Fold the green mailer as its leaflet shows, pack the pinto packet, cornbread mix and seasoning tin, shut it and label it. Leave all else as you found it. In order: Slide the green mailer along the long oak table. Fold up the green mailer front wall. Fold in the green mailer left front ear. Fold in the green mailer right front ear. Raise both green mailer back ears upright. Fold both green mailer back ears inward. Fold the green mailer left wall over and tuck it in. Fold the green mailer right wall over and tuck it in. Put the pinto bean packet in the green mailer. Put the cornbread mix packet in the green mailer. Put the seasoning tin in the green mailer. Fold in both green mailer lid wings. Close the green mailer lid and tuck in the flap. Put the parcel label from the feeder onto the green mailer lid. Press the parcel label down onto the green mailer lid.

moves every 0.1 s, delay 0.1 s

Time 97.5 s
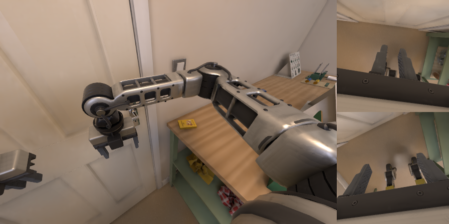C535 R461585310495599512593500537087e531529328 L406584284486595527588500547022e375526208 E471535

R515502512498523503500
R518503515497529504503
R519503516497532505500
R520503517497533504500
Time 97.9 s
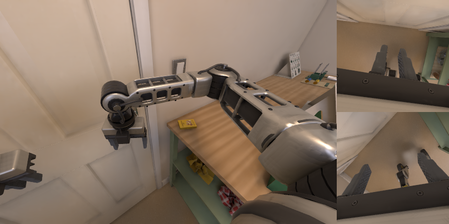C535 R468586316493599511600507497090e541531329 L406584284486595527588500547022e375526208 E471535

R520504517497534504500
R519504517497534504500
R518504517497534504500
R518503517496534504500
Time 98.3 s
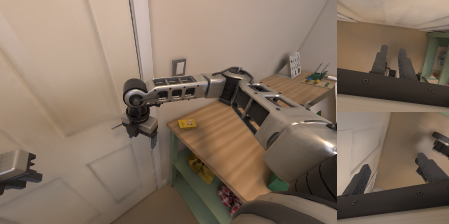C535 R476588323493599510584512447090e552534329 L406584284486595527588500547022e375526208 E471535

R517504517496534503500
R517504517497535503503
R516504517497535503500
R516504517496534504500e517499497
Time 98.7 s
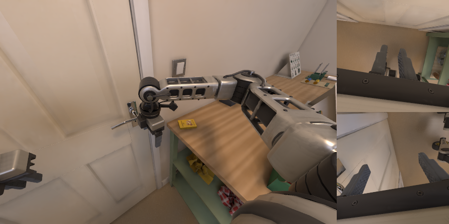C535 R484589331492599508544511411093e561536328 L406584284486595527588500547022e375526208 E471535

R516504517496534504500e518500496
R516504517496534503500
R516505517496534502500
R516505517496534502500
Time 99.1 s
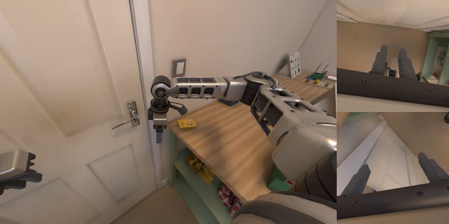C535 R491591339491599506493506400093e568536327 L406583284486595527588500547022e375526208 E471535

R516505517496534503500
R515506517496534503503
R515505517496534502500
R515505517496534502500
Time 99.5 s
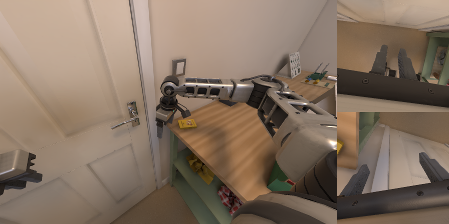C535 R498594346490599505444498417096e573538325 L406583284486595527588500547022e375526208 E471535

R515506517496534502500
R515506518496534502500
R515506518496534502500e507500497
R516507518495534502500e507499497
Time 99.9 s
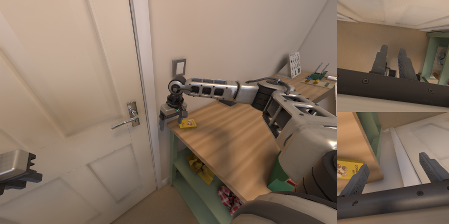C535 R506597355489599504407491463096e577539323 L406584284486595527588500547022e375526208 E471535

R516506518495534501500
R516507517495534501503
R515507518496534501500
R515507518496534501500
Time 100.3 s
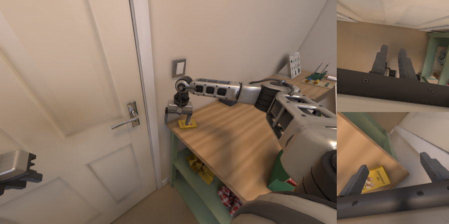C535 R512600362489599502401488509099e579540322 L406584284486595527588500547022e375526208 E471535

R515507518495534501500
R516508519495534501500
R516508519495534501500
R516508519495534501500
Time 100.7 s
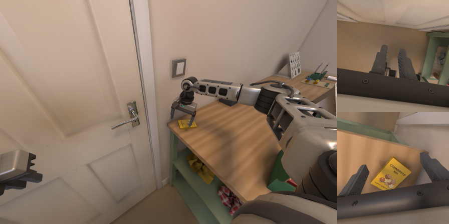C535 R519603370487599500420490559099e580542322 L406584284486595527588500547022e375526208 E471535

R516508519495534500500
R515508518495534500503
R515508518495533500500
R515507518495531500500
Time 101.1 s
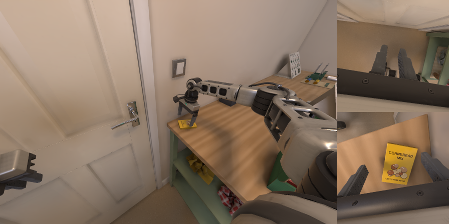C535 R526607378487599499460496592102e578543322 L406584284486595527588500547022e375526208 E471535

R512506514496525500500
R508504510497517500500
R504502505499509500500
hold
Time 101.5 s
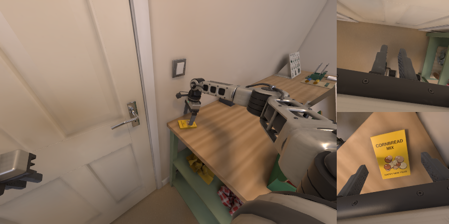C535 R530608383486599498487500599102e576544323 L406584284486595527588500547022e375526208 E471535

R501500500
hold
hold
hold
R499508499e498498502
